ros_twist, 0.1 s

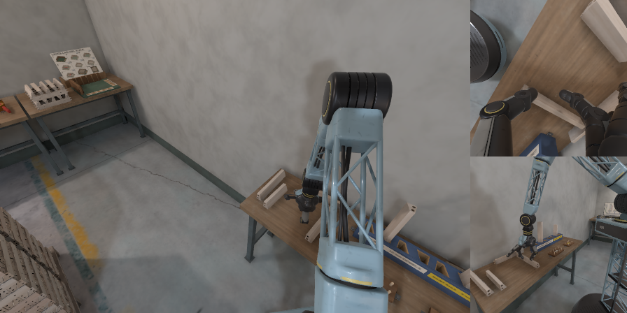R 621 -222 117, 10 -7 -99, 95 -29 11, 41, tips 0 -33 176, 30 124 157, 0 31 178, -30 124 157. Base. Camera 25 192 1021, 76 -10 -64, -13 -99 0

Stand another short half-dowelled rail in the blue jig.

twist: {linear: {x: 0.210, y: 0.209, z: -0.039}, angular: {x: -0.17, y: 0.08, z: 1.39}}
gripper: {position: 0.041}
thumb: {thumb_x: 0.000, thumb_y: 0.000, thumb_z: 0.000}
index: {index_x: 0.000, index_y: 0.000, index_z: 0.000}
middle: {middle_x: 0.000, middle_y: 0.000, middle_z: 0.000}
ring: {ring_x: 0.000, ring_y: 0.000, ring_z: 0.000}
cmd_vel: {linear: {x: 0.000, y: 0.000}, angular: {z: 0.00}}
